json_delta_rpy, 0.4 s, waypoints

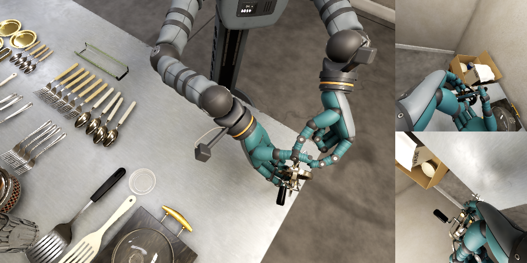R 659 -65 1041, 63 77 7, 4 6 -100, 96, tips 7 -16 120, 23 120 117, 3 107 125, -12 104 121, -34 117 93. L 629 -39 1064, 42 -74 -53, -73 -62 29, 28, tips 15 -25 125, 24 -68 125, 6 -68 125, -10 -40 64, -22 -40 57. Camera 780 -293 1525, -45 8 -89, 15 99 2

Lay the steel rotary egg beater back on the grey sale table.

{"right": {"position": {"x": 0.0, "y": 0.0, "z": 0.6}, "rotation": {"roll": 0.1, "pitch": 0.0, "yaw": 0.0}, "thumb": {"thumb_x": -2.8, "thumb_y": 16.4, "thumb_z": 3.2}, "index": {"index_x": 0.3, "index_y": 0.1, "index_z": -0.3}, "middle": {"middle_x": 0.9, "middle_y": -12.2, "middle_z": 1.2}, "ring": {"ring_x": -0.3, "ring_y": -8.3, "ring_z": 1.6}, "little": {"little_x": -0.5, "little_y": 0.7, "little_z": -1.0}}, "left": {"position": {"x": -0.8, "y": 1.8, "z": 1.2}, "thumb": {"thumb_x": 0.0, "thumb_y": -0.2, "thumb_z": 0.0}, "index": {"index_x": -0.6, "index_y": 0.2, "index_z": 0.7}, "middle": {"middle_x": 0.0, "middle_y": -0.1, "middle_z": 0.0}, "ring": {"ring_x": 0.0, "ring_y": 0.1, "ring_z": 2.3}, "little": {"little_x": 0.3, "little_y": 0.1, "little_z": 2.6}}}
